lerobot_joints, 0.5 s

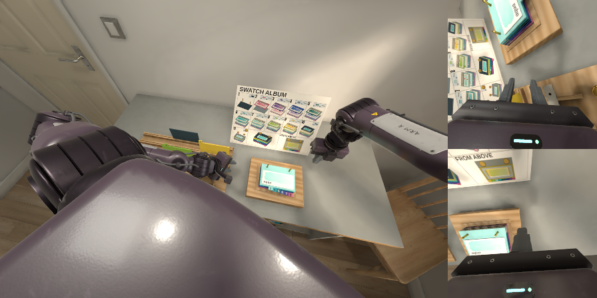R joints 92 1 -126 53 -61 22 121, 595 -58 153, 1 0 -100, 45 -89 1, 0. L joints -20 69 -38 126 6 -36 -24, 371 216 102, 61 -19 -77, -78 5 -63, 33. Torso joints 857. Base. Head 39 58. Camera 109 45 753, 41 33 -85, 62 -78 0
{"right_j1.pos": 91.7, "right_j2.pos": 1.2, "right_j3.pos": -126.0, "right_j4.pos": 53.0, "right_j5.pos": -60.5, "right_j6.pos": 21.6, "right_j7.pos": 120.5, "right_grip.pos": 0, "left_j1.pos": -19.7, "left_j2.pos": 69.1, "left_j3.pos": -38.1, "left_j4.pos": 125.7, "left_j5.pos": 5.9, "left_j6.pos": -35.7, "left_j7.pos": -24.0, "left_grip.pos": 30, "t1.pos": 856.9, "forward.pos": 0.0, "left.pos": 0.0, "turn_left.pos": 0.0, "pan.pos": 38.6, "tilt.pos": 58.1}

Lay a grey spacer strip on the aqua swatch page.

{"right_j1.pos": 91.7, "right_j2.pos": 1.2, "right_j3.pos": -126.0, "right_j4.pos": 53.0, "right_j5.pos": -60.6, "right_j6.pos": 21.6, "right_j7.pos": 120.5, "right_grip.pos": 0, "left_j1.pos": -12.7, "left_j2.pos": 67.8, "left_j3.pos": -29.1, "left_j4.pos": 124.9, "left_j5.pos": -34.4, "left_j6.pos": -44.7, "left_j7.pos": 14.7, "left_grip.pos": 30, "t1.pos": 856.8, "forward.pos": -0.1, "left.pos": 0.0, "turn_left.pos": 0.0, "pan.pos": 38.6, "tilt.pos": 58.1}
